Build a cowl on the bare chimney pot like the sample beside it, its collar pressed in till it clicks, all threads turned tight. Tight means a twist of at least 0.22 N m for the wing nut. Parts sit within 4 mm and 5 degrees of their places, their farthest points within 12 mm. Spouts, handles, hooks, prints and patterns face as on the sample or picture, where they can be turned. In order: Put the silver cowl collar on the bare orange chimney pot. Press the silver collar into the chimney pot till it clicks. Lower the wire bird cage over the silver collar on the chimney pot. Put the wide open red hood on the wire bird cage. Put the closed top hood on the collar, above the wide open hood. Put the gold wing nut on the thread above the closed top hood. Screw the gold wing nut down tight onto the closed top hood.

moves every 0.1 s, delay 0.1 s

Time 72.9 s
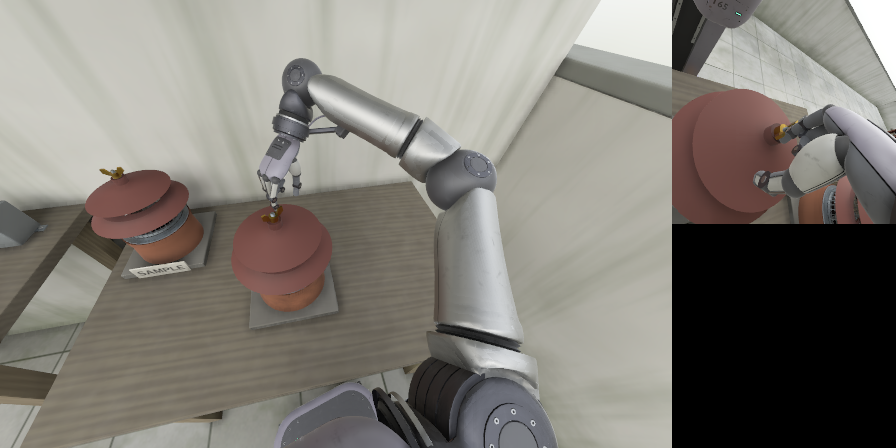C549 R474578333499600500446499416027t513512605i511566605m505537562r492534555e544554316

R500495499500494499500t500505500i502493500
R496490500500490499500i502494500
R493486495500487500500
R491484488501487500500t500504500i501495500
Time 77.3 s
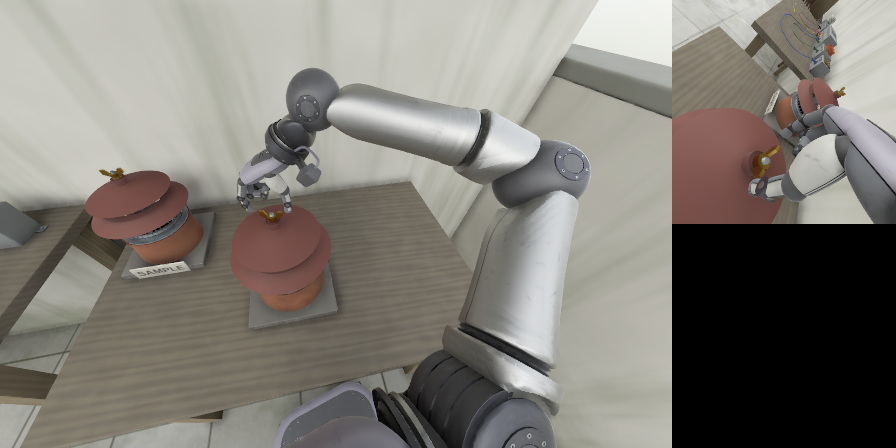C549 R467571322500600500400500502042t515502604i512577605m505537562r492534555e560545306

R500477461i500497501
R500481459500498500500
R500485463i500499500
R499488469500498500500
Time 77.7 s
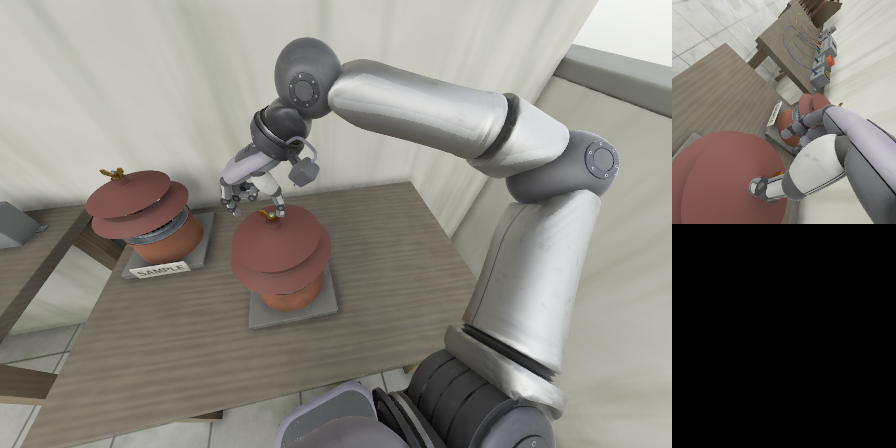C549 R467564309500600500400500500038t513505604i512574606m505537562r492534555e561540303

R499492478
hold
hold
hold
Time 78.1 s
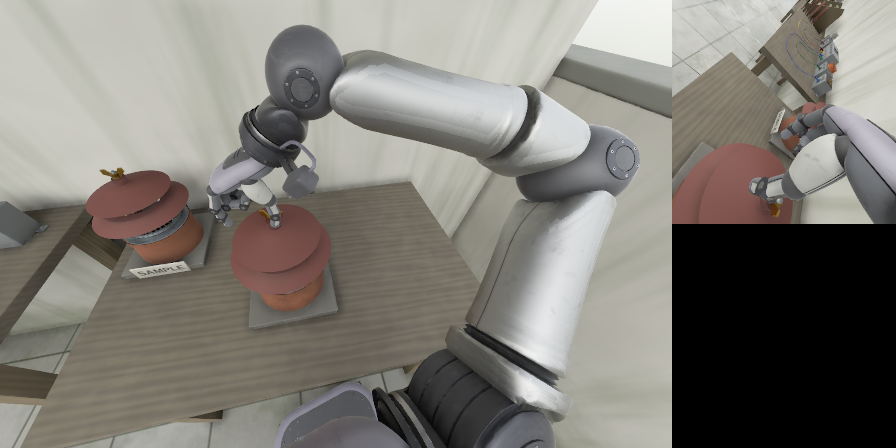C549 R467562304500600500400500499037t513505605i512573605m505537562r492534555e561539302

R499500499
hold
hold
hold
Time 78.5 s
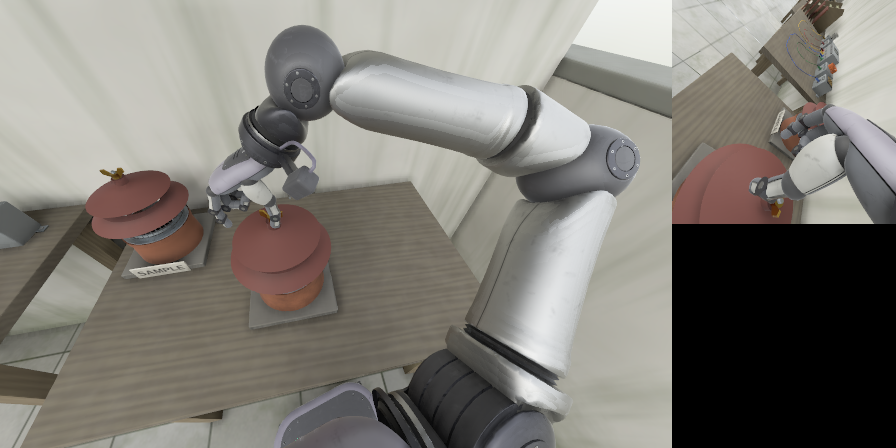C549 R467562304500600500400500499037t513505605i512573605m505537562r492534555e561539302

hold
R499499499
hold
hold
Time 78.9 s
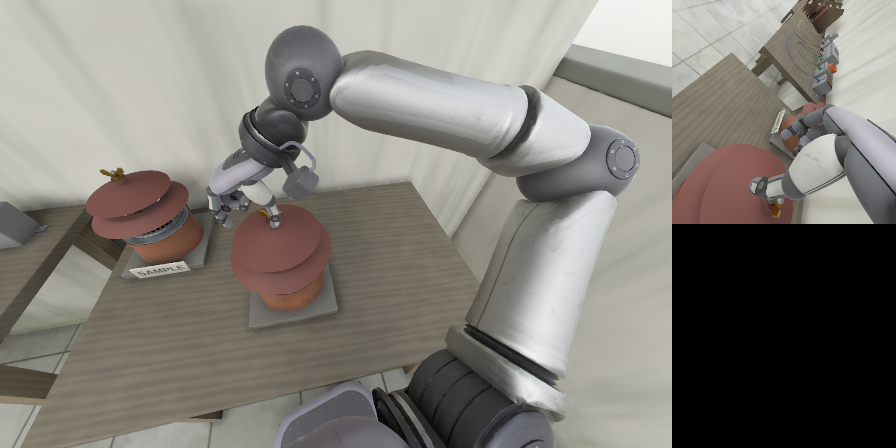C549 R467562304500600500400500499037t513505605i512573605m505537562r492534555e561539302

done
